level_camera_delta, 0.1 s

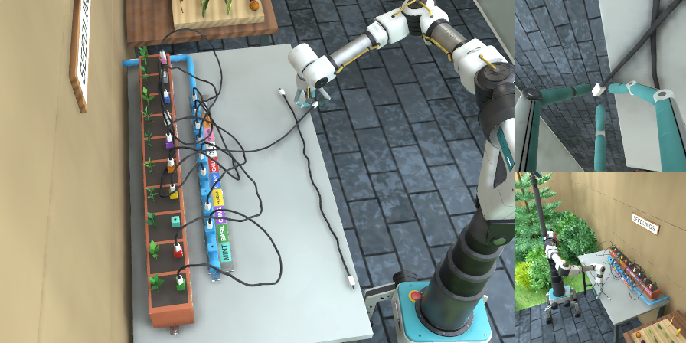R 199 1471 1484, 20 93 32, -85 0 52, 31, tips 0 -22 199, 19 10 199, -19 11 200. Base. Camera 2294, 0 78 62, 100 0 0

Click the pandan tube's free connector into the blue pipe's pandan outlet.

R503516505499500501501t500500500i500500500m500500500 B500500500
